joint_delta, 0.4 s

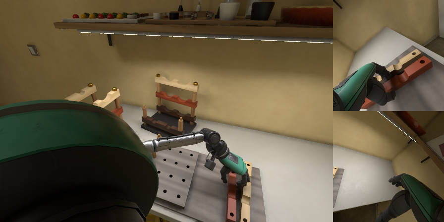R joints 73 28 -42 112 48 -116 54, 464 -92 423, 0 0 -100, 100 0 0, 96, tips 15 -12 123, 21 106 124, 4 106 125, -13 107 122, -28 104 102. L joints 17 46 -27 92 75 -57 -45, 467 233 46, 3 -4 -100, -57 82 -5, 32, tips 15 -23 125, 24 -71 125, 6 -71 126, -10 -40 65, -21 -39 59. Torso joints 388. Base. Head 56 33. Camera 58 73 617, 47 69 -55, 82 -57 -1

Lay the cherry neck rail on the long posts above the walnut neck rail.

L499498500496500502496499t500500500i500501500m500500500r500500499l501500499 B500500500
